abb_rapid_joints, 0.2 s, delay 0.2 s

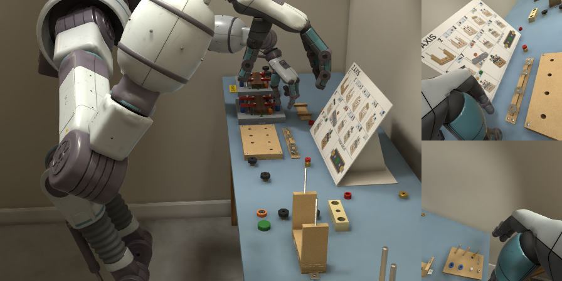R joints 32 70 34 117 69 -112 24, 470 -601 1352, 1 1 -100, 96 -26 1, 119, tips 21 -14 152, 30 130 154, 6 130 155. L joints 35 66 -29 102 82 -54 -26, 619 405 899, -2 0 -100, -72 69 1, 17, tips 21 -31 153, 23 -83 154, 9 -54 91. Torso joints 530. Base. Camera 331 -1613 1696, 0 91 -42, 100 -2 -3
T_ROB_R: MoveAbsJ [32.4,69.8,34.3,116.6,69.0,-112.2,24.3], vmax, fine, tool0;
T_ROB_R: g_MoveTo 119.0;
T_ROB_R: Set_thumb [21.3,-13.6,151.9];
T_ROB_R: Set_index [29.9,129.6,153.6];
T_ROB_R: Set_middle [5.8,130.3,154.5];
T_ROB_L: MoveAbsJ [35.0,66.1,-29.1,102.4,82.0,-54.4,-25.9], vmax, fine, tool0;
T_ROB_L: g_MoveTo 16.9;
T_ROB_L: Set_thumb [21.4,-31.4,153.0];
T_ROB_L: Set_index [23.0,-83.0,154.3];
T_ROB_L: Set_middle [8.6,-54.4,91.0];
Set_torso [529.8];
Set_base [0.0,0.0,0.0];

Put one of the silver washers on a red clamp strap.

T_ROB_R: MoveAbsJ [32.6,70.0,34.4,116.5,69.2,-112.2,24.4], vmax, fine, tool0;
T_ROB_R: Set_thumb [21.2,-13.5,151.9];
T_ROB_R: Set_index [30.0,129.5,153.6];
T_ROB_R: Set_middle [5.7,130.2,154.5];
T_ROB_L: MoveAbsJ [33.2,64.2,-30.6,107.7,64.0,-50.9,-0.6], vmax, fine, tool0;
T_ROB_L: g_MoveTo 15.1;
T_ROB_L: Set_thumb [21.4,-33.6,152.9];
T_ROB_L: Set_index [22.8,-82.1,154.4];
T_ROB_L: Set_middle [8.6,-54.4,92.0];
Set_torso [528.5];
Set_base [-0.1,0.1,0.0];
